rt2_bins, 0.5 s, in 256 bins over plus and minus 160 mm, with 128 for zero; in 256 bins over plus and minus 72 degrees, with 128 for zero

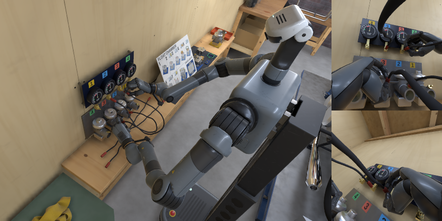R 626 112 241, 56 76 -34, 13 33 94, 0, tips 15 37 108, 25 57 111, 6 46 63, -14 43 56. L 572 189 114, 64 -64 -41, -71 -30 -64, 0, tips 17 -35 107, 25 -57 109, 6 -45 63, -14 -43 56. Base. Camera 10 736 1039, 35 -60 -72, -78 -61 14

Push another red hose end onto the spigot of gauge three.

0 135 129 127 128 128 128 254 128 128 128 128 128 128 128 128 128 128 128 128 134 128 124 128 128 129 254 128 128 128 128 128 128 128 128 128 128 128 128 128 128 128
